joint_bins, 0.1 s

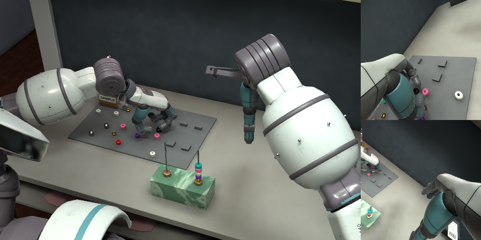R joints 97 78 -22 125 -99 97 -140, 590 -403 306, 0 0 -100, 100 0 0, 119, tips 21 -14 152, 30 130 154, 6 130 155. L joints 106 26 -68 94 64 -66 14, 812 -79 29, 1 -1 -100, -65 76 -2, 9, tips 24 -37 133, 26 -80 135, 8 -54 93. Torso joints 271. Base. Camera -407 -519 1071, 76 22 -61, 26 -96 -3

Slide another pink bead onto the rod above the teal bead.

128 128 128 128 128 128 128 255 128 128 128 128 128 128 128 128 128 127 128 128 128 127 129 128 20 128 128 128 128 128 128 128 128 128 128 128 128 128
